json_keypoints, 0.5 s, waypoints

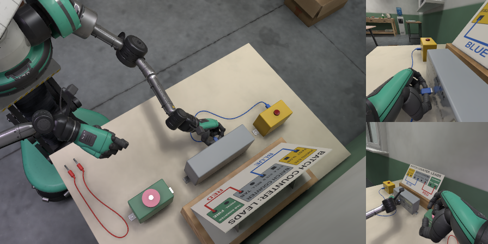R 517 61 294, 14 52 -84, 96 14 25, 13, tips 17 27 106, 17 67 108, 6 43 74, -10 40 66, -21 39 60. L 700 368 32, 62 -4 -78, -9 -100 -2, 3, tips 14 -35 106, 18 -60 109, 6 -45 63, -10 -43 55, -22 -42 51. Base. Camera 842 -118 1202, -23 35 -91, 73 68 8
{"right": {"points": [500.5, -1.7, 395.1, 501.3, 58.4, 289.9, 533.0, 63.2, 298.1], "thumb": [17.2, 27.1, 106.5], "index": [17.2, 67.0, 107.8], "middle": [6.3, 43.4, 73.9], "ring": [-9.7, 39.9, 65.7], "little": [-21.0, 38.7, 59.8]}, "left": {"points": [626.0, 372.7, 126.2, 699.2, 356.3, 31.8, 701.2, 379.0, 32.2], "thumb": [14.1, -34.8, 105.6], "index": [17.9, -60.1, 108.7], "middle": [6.4, -44.9, 63.0], "ring": [-10.2, -43.1, 55.4], "little": [-22.4, -42.3, 51.1]}, "base": [0.0, 0.0, 0.000]}

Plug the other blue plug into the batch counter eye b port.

{"right": {"points": [502.2, -2.1, 394.3, 502.8, 58.1, 289.2, 534.5, 62.9, 297.3], "thumb": [16.9, 27.2, 106.5], "index": [17.2, 66.2, 107.6], "ring": [-9.8, 39.9, 65.8], "little": [-21.0, 38.9, 59.2]}, "left": {"points": [637.3, 377.5, 126.3, 709.1, 354.4, 32.5, 712.3, 374.1, 32.2], "thumb": [20.7, -55.6, 93.3], "index": [23.1, -39.3, 94.2], "middle": [6.4, -44.9, 63.1], "ring": [-10.7, -42.7, 55.7], "little": [-22.0, -42.3, 51.3]}, "base": [0.0, -0.1, 0.000]}
